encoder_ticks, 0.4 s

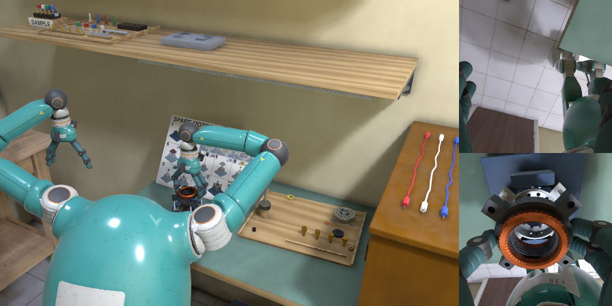R joints 130 60 -74 117 -64 90 14, 388 -70 982, -7 4 -100, -29 -96 -1, 74, tips 0 -48 145, 12 42 141, -12 43 144. L joints 127 109 -56 121 -51 115 -37, 320 341 1095, 0 0 -100, 0 -100 0, 126, tips 0 75 145, 12 -74 147, -12 -74 147. Torso joints 376. Camera -834 -500 1815, 86 20 -46, 22 -98 0
3526,2733,1209,3378,1324,3077,2204,74,0,-48,145,12,42,141,-12,43,144,3498,3287,1406,3430,1465,3361,1625,126,0,75,145,12,-74,147,-12,-74,147,376

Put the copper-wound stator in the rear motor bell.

3522,2733,1208,3382,1319,3073,2206,58,0,-19,141,12,21,138,-12,21,141,3498,3287,1406,3430,1465,3361,1625,126,0,75,145,12,-74,147,-12,-74,147,376
